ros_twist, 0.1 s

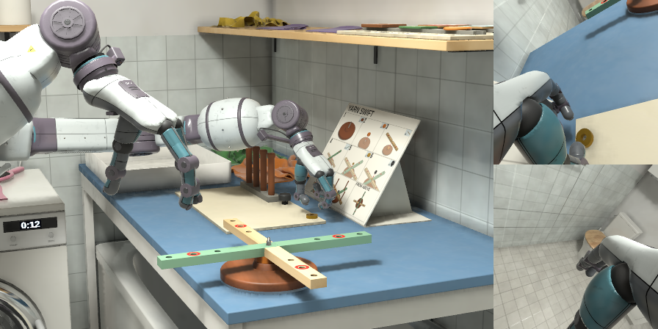R 640 -609 290, 0 0 -100, 87 -49 0, 119, tips 21 -14 152, 30 130 154, 6 130 155. L 943 304 37, 1 0 -100, -64 77 0, 24, tips 24 -27 133, 25 -89 135, 9 -54 93. Camera 795 -1773 547, -1 98 -19, 100 1 -1

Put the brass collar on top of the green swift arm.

right_twist: {linear: {x: -0.001, y: 0.000, z: 0.000}, angular: {x: 0.00, y: 0.00, z: 0.00}}
right_gripper: {position: 0.119}
right_thumb: {thumb_x: 0.000, thumb_y: 0.000, thumb_z: 0.000}
right_index: {index_x: 0.000, index_y: 0.000, index_z: 0.000}
right_middle: {middle_x: 0.000, middle_y: 0.000, middle_z: 0.000}
left_twist: {linear: {x: 0.001, y: -0.004, z: -0.080}, angular: {x: 0.00, y: 0.00, z: 0.00}}
left_gripper: {position: 0.024}
left_thumb: {thumb_x: 0.000, thumb_y: 0.000, thumb_z: 0.000}
left_index: {index_x: 0.000, index_y: 0.000, index_z: 0.000}
left_middle: {middle_x: 0.000, middle_y: 0.000, middle_z: 0.000}
